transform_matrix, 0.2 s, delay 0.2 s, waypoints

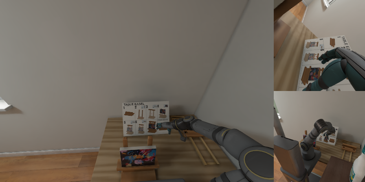R 423 -60 187, 20 3 -98, 46 88 12, 76, tips 13 -5 105, 18 83 105, 3 84 106. Base. Camera 29 153 781, 84 -5 -53, -5 -100 0
matrix: -0.864 0.460 0.205 0.423 0.476 0.879 0.031 -0.060 -0.165 0.124 -0.978 0.187; gripper: 0.076; thumb: 0.013 -0.005 0.105; index: 0.018 0.083 0.105; middle: 0.003 0.084 0.106
base: 0.000 0.000 0.000

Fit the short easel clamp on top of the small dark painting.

matrix: -0.654 0.733 0.186 0.442 0.738 0.673 -0.057 -0.155 -0.167 0.100 -0.981 0.163; gripper: 0.075
